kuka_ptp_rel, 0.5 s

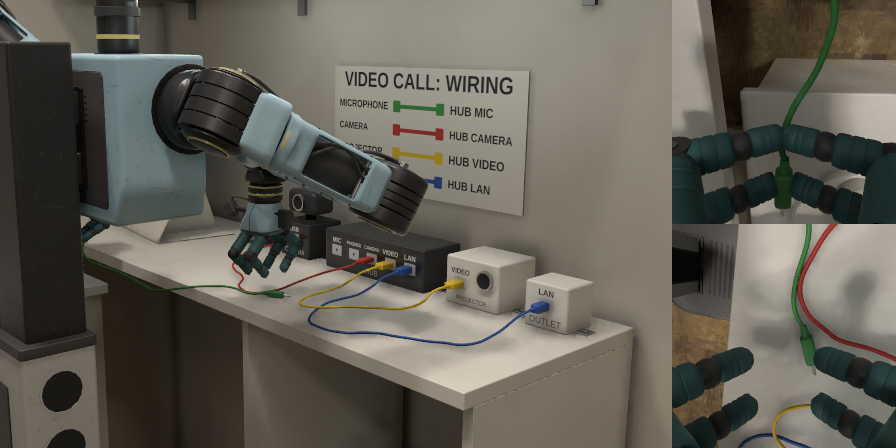R joints 61 20 -82 118 65 -100 81, 312 0 903, -1 0 -100, 98 21 -1, 35, tips 19 -26 110, 19 26 110, -19 26 110, -19 -26 110. L joints 25 129 -75 127 100 -37 0, 201 498 888, 0 0 -100, -100 0 0, 0, tips 19 5 108, 19 -6 108, -19 -11 107, -19 10 107. Torso joints 722. Base. Camera -564 -1172 1297, 65 73 -20, 75 -66 0

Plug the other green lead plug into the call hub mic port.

R: PTP_REL {A1 0.59, A2 -1.89, A3 -0.90, A4 -2.51, A5 -0.03, A6 0.88, A7 -4.98}
R: GRIP(27.3)
R: SET_thumb({thumb_x 0.0, thumb_y 3.8, thumb_z -1.3})
R: SET_index({index_x 0.0, index_y -4.7, index_z -1.1})
R: SET_middle({middle_x 0.0, middle_y -3.5, middle_z -0.9})
R: SET_ring({ring_x 0.0, ring_y 4.6, ring_z -1.1})
L: PTP_REL {A1 0.01, A2 -0.04, A3 -0.03, A4 -0.07, A5 0.04, A6 -0.01, A7 -0.07}
L: GRIP(0.1)
